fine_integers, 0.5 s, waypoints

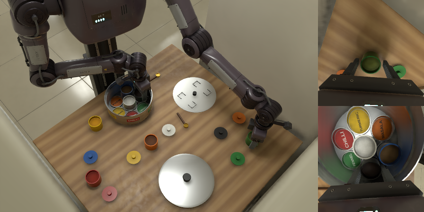R 158 69 897, -1 0 -100, -99 -11 1, 55. L 580 382 893, -1 0 -100, 67 -75 0, 72. Base. Camera 907 -237 2016, -48 26 -84, 47 88 0
15829,6947,89706,23317,-20983,-94,5524,58026,38153,89348,29347,11183,-117,7194,0,0,0

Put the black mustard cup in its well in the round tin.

15838,7022,90925,23309,-20976,-91,7024,57961,38167,89414,29390,11200,-45,3376,-3,0,0
